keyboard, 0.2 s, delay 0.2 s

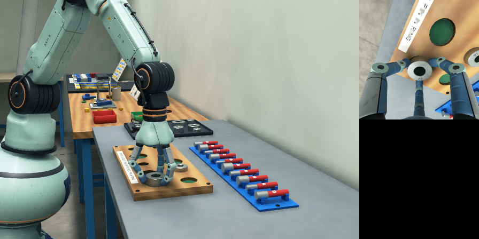R -61 355 986, 0 100 0, 96 0 28, 45, tips 0 -29 146, 27 16 146, -27 16 146. Base. Camera 380, 0 20 98, 100 0 0

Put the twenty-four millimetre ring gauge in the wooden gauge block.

> x15 thumb 0 -7 3 index 10 4 6 middle -11 5 6
